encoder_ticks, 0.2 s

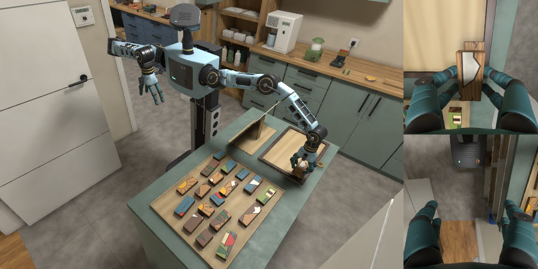R joints 111 14 -82 101 113 -98 0, 352 28 1167, -1 0 -100, 0 100 0, 112, tips 19 -66 131, 19 66 131, -19 66 131, -19 -66 131. L joints 30 112 -105 52 -19 58 5, 41 775 940, -1 0 -100, -1 100 0, 39, tips 19 27 130, 19 -28 131, -19 -29 131, -19 27 131. Torso joints 748. Base. Camera 919 886 1787, -56 -50 -66, -68 74 2
3310,2205,1110,3199,3330,935,2053,112,19,-66,131,19,66,131,-19,66,131,-19,-66,131,2393,3318,849,2644,1834,2712,2101,39,19,27,130,19,-28,131,-19,-29,131,-19,27,131,748,0,0,2048

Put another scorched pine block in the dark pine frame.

3313,2205,1113,3207,3332,936,2060,112,19,-66,131,19,66,131,-19,66,131,-19,-66,131,2398,3320,841,2643,1838,2712,2095,24,19,19,128,19,-13,127,-19,-14,127,-19,12,127,749,-1,0,2048
